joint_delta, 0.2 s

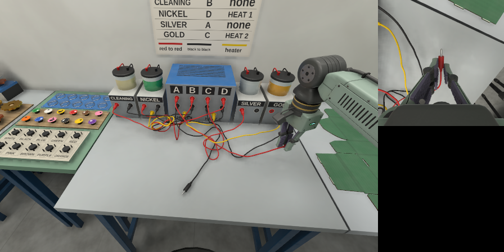R joints 85 104 -81 99 103 -97 86, 645 -286 881, 0 -4 -100, -94 -35 2, 11. Torso joints 564. Base. Camera 240 5 1301, 75 5 -66, 6 -100 0

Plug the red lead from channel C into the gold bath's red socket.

R499480517499487483212489 T499 B500500500
